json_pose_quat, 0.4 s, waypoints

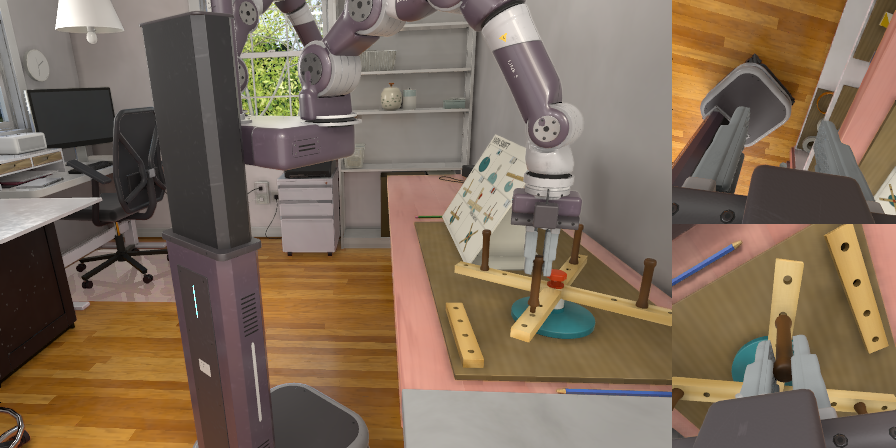R 62 -637 175, 0 1 -100, -35 94 1, 17. L 442 189 313, 0 0 -100, 64 -76 0, 56. Base. Camera -657 -855 472, 70 65 -30, 67 -74 -4
{"right": {"position": [0.062, -0.637, 0.175], "rotation": [0.002, -0.176, 0.984, 0.006], "gripper": 0.017}, "left": {"position": [0.442, 0.189, 0.313], "rotation": [0.001, 0.939, 0.343, -0.001], "gripper": 0.056}, "base": [0.000, 0.000, 0.000]}

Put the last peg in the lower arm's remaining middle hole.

{"right": {"position": [0.061, -0.636, 0.155], "rotation": [0.011, -0.176, 0.984, 0.002], "gripper": 0.011}, "left": {"position": [0.441, 0.189, 0.313]}}
